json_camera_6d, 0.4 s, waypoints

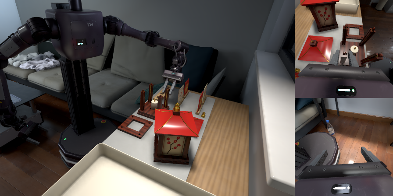R -682 250 1133, 79 54 31, 0 50 -87, 110. L 110 -34 966, -38 89 -25, -89 -27 38, 28. Base. Camera 1338, 5 -87 -50
{"right": {"position": [-0.682, 0.250, 1.133], "rotation": [0.617, -0.682, -0.393, -0.002, 0.498, -0.867], "gripper": 0.110}, "left": {"position": [0.110, -0.034, 0.966], "rotation": [-0.271, -0.362, -0.892, -0.886, -0.268, 0.378], "gripper": 0.028}, "base": [0.000, 0.000, 0.000]}

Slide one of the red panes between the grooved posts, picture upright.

{"right": {"position": [-0.682, 0.250, 1.133], "rotation": [0.617, -0.682, -0.392, -0.002, 0.497, -0.867], "gripper": 0.110}, "left": {"position": [0.116, -0.047, 0.971], "rotation": [-0.269, -0.363, -0.892, -0.887, -0.269, 0.377], "gripper": 0.032}, "base": [0.000, 0.000, 0.000]}
